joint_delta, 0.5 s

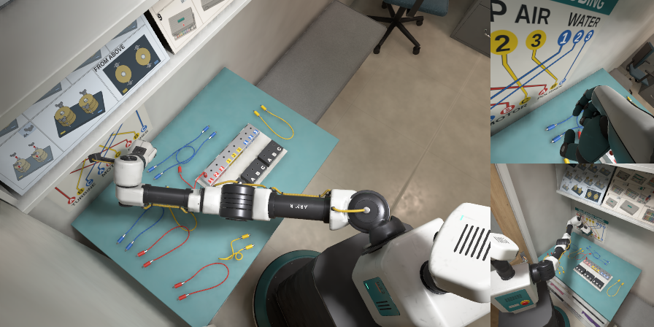R joints 64 32 26 -25 -88 100, 497 -667 192, 14 -11 -98, -57 -82 1, 13, tips 17 27 106, 17 67 107, 6 43 75, -10 41 66, -22 39 59. Torso joints 423. Base. Camera 421 -103 1272, -21 -35 -91, -91 40 5

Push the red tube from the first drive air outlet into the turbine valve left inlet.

R496503524506486493499t500499500i500500500m499500500r500500500l500500500 T474 B500500500
